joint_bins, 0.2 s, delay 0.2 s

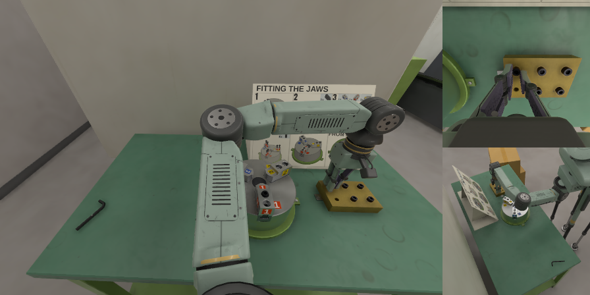R joints -21 107 84 98 72 93 91, 665 -253 53, 0 0 -100, 19 -98 0, 14. Torso joints 563. Base. Camera 239 20 485, 76 18 -63, 23 -97 0

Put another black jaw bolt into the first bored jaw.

129 133 122 123 122 134 130 19 128 128 128 128
